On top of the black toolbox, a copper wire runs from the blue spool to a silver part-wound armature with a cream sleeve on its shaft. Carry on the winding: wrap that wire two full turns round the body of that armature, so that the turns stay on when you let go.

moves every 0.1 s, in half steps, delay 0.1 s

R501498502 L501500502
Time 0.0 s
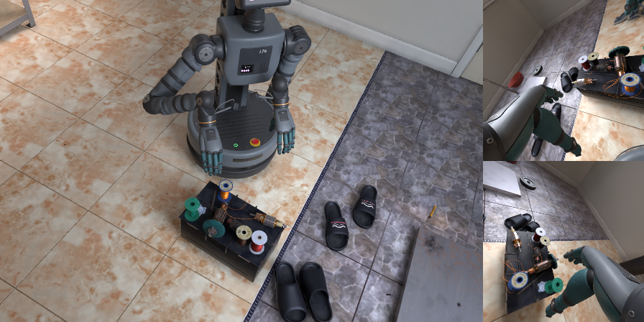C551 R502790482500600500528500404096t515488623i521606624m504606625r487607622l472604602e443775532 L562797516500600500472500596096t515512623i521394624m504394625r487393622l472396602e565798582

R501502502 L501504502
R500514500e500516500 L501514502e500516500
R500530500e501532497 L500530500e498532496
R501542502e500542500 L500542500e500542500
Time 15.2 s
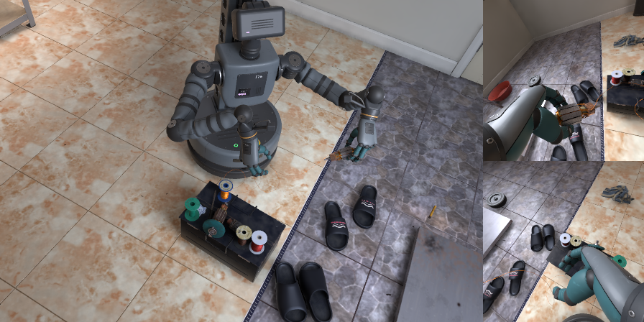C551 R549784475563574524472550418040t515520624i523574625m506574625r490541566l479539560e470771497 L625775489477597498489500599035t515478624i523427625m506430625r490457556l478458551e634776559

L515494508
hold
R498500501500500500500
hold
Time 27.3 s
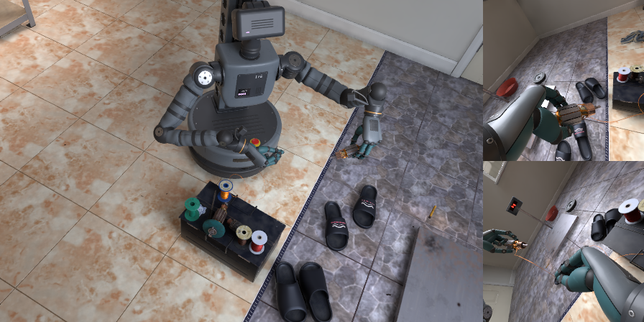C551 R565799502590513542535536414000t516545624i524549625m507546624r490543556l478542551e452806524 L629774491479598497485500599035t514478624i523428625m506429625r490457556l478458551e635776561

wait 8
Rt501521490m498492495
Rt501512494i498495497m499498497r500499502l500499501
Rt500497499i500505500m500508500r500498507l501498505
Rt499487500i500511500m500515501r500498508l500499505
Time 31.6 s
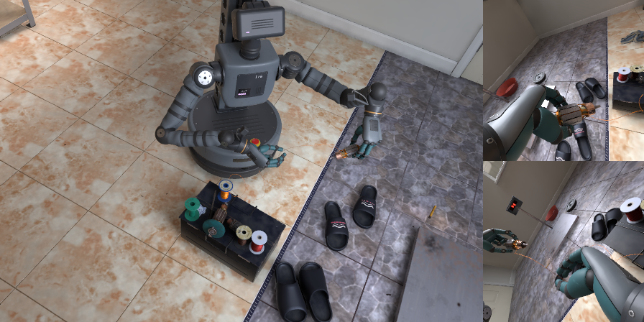C551 R566800502590513542535536414008t516535624i524558626m506559625r490540566l478539560e454807524 L629774491479598497485500599035t515478624i523427625m506429625r490457556l478458551e635776561

Rt500503500i500494500m500496500
Rt500504500i500495499m500495500
Rt500504500m500495500
Rt500504500i500497500m500495500
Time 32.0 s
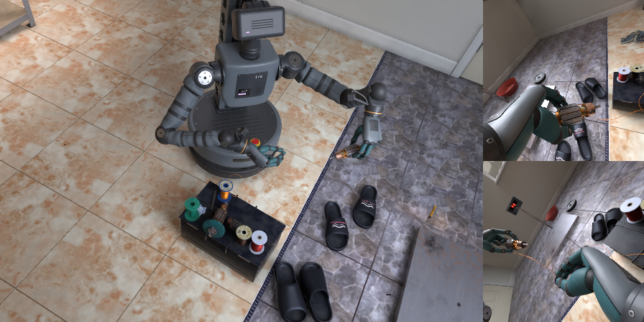C551 R566800502590513542535536414000t515539624i524551625m507553625r490540566l478539560e454807524 L629774491479598497485500599035t515478624i523427625m506429625r490457556l478458551e635776561

Rt500504500i500496500m500495500
Rt500505500m500495500
Rt500506500
hold
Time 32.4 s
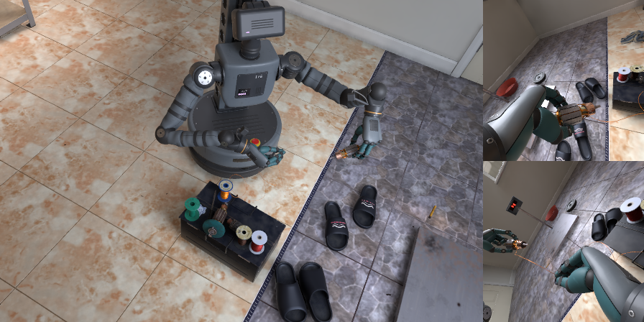C551 R566800502590513542535536414000t515541625i524549625m507549626r490540566l478539560e454807524 L629774491479598497485500599035t515478624i523427625m506429625r490457556l478458551e635776561

Rt500505498m499496498
Rt501512496i498494498m499494497r500500498l501501498
Rt501515495i498493497m499493496r500500497
Rl501501497
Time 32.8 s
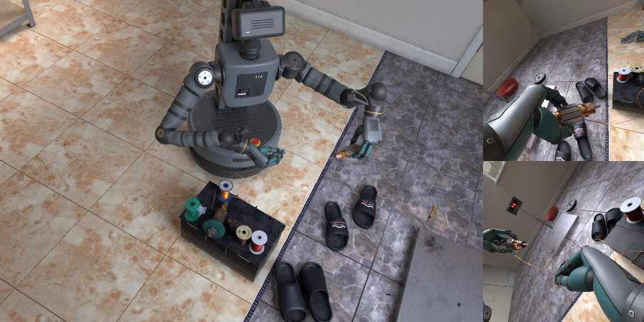C551 R566800502590513542535536414000t516543625i524548625m507548626r490540565l479539558e454807524 L629774491479598497485500599035t515478624i523427625m506429625r490457556l478458551e635776561

Rr500500497
Rr500500497l501500498
Rr500500497l500500498
Rr500500497l500500498
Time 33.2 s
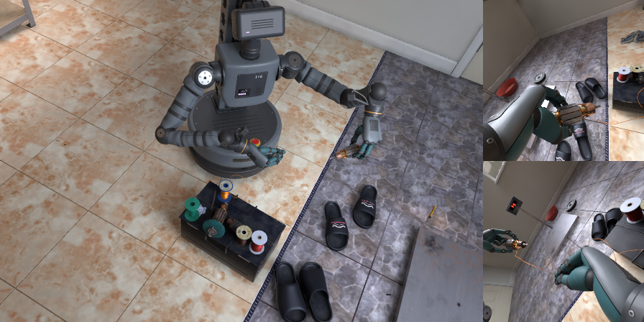C551 R566800502590513542535536414000t516544625i525548625m507548626r490540562l479540556e454807524 L629774491479598497485500599035t515478624i523427625m506429625r490457556l478458551e635776561

Rl500500498
Rr500501497l500501498
R498498501498500501500l500501498
R499496498495502503500r500501498l500501498 L501496497502500499500i499518495m499513496
R497492495488502508500r500501498 L504498494504500500500
